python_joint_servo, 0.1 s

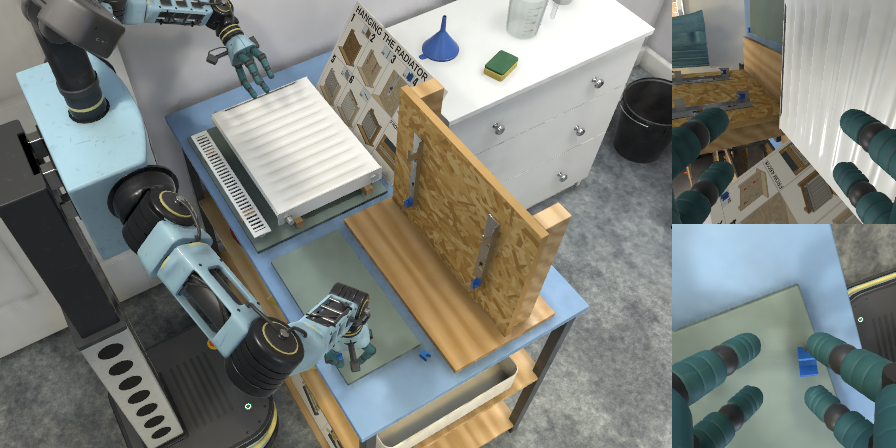R joints 45 82 -88 109 67 -51 -125, 332 -387 65, 2 2 -100, -94 34 -1, 26, tips 19 -21 131, 19 21 131, -19 21 131, -19 -21 131. L joints 56 65 -80 65 -26 75 68, 483 304 221, 8 -90 -44, -4 44 -90, 64, tips 19 40 131, 19 -40 131, -19 -40 131, -19 40 131. Torso joints 839. Base. Camera 3 -956 1415, 28 52 -80, 87 -50 -2
right.servo_j([0.781, 1.427, -1.537, 1.898, 1.164, -0.887, -2.182])
right.gripper.move(0.026)
right.move_thumb(0.019, -0.021, 0.131)
right.move_index(0.019, 0.021, 0.131)
right.move_middle(-0.019, 0.021, 0.131)
right.move_ring(-0.019, -0.021, 0.131)
left.servo_j([0.975, 1.130, -1.404, 1.130, -0.453, 1.314, 1.191])
left.gripper.move(0.064)
left.move_thumb(0.019, 0.040, 0.131)
left.move_index(0.019, -0.040, 0.131)
left.move_middle(-0.019, -0.040, 0.131)
left.move_ring(-0.019, 0.040, 0.131)
torso.move(0.839)
base.move(0.000, 0.000, 0.000)

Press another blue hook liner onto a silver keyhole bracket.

right.servo_j([0.767, 1.457, -1.550, 1.946, 1.131, -0.893, -2.266])
right.move_middle(-0.019, 0.022, 0.131)
right.move_ring(-0.019, -0.022, 0.131)
left.servo_j([0.975, 1.128, -1.404, 1.128, -0.454, 1.314, 1.192])
